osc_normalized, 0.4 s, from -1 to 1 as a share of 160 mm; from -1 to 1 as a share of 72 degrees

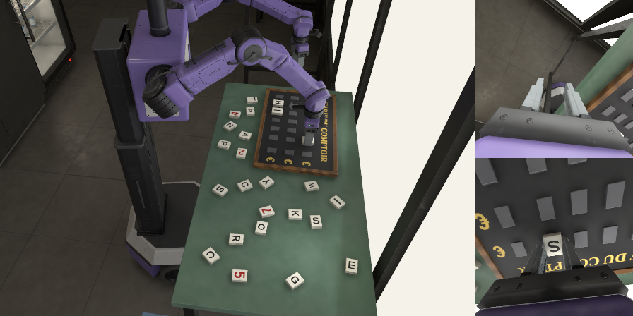R 564 -123 850, 1 0 -100, 20 98 0, 32. L 587 324 883, 0 0 -100, 20 -98 0, 41. Base. Camera 236 -1226 1896, 4 70 -72, 100 -5 1

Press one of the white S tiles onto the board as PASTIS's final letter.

[0.001, 0.005, 0.019, 0.000, 0.000, 0.000, 1.00, 0.000, 0.000, 0.000, 0.000, 0.000, 0.000, 0.13, 0.000, 0.000, 0.000]
